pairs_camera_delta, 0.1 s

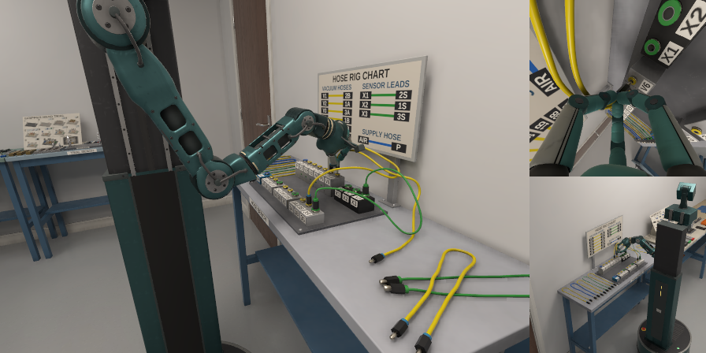R 233 -57 869, 34 49 80, -90 42 13, 3, tips 0 -10 152, 6 4 149, -10 6 152. Base. Camera 1230, -6 -95 -30

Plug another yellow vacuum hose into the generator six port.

position x=+0 y=+4 z=+1 grip=-3 thumb thumb_x=+0 thumb_y=+3 thumb_z=-1 index index_x=-1 index_y=-1 index_z=-1 middle middle_x=+6 middle_y=-3 middle_z=-3 | base forward=+0 left=+0 turn_left=+0.0
